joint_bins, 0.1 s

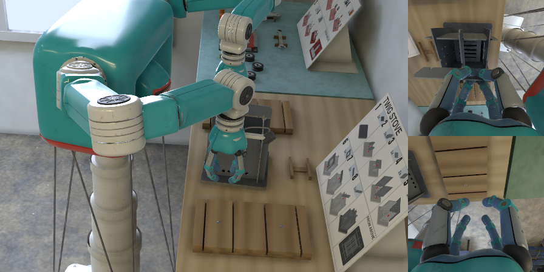R joints 94 77 -82 121 -74 83 10, 381 -274 206, -1 0 -100, -61 -80 0, 36, tips 0 -25 123, 25 0 123, 0 25 123, -25 0 123. L joints 100 32 -73 111 -78 89 -27, 329 23 210, 1 1 -100, -60 -80 -1, 2, tips 0 8 122, 8 0 122, 0 -7 122, -7 0 122. Torso joints 479. Base. Camera 561 -1357 1021, -18 82 -55, 97 24 5

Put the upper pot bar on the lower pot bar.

128 128 128 128 128 128 128 72 128 128 128 128 128 128 128 128 128 128 128 128 128 128 128 128 128 128 128 0 128 128 128 128 128 128 128 128 128 128 128 128 128 128 128 128
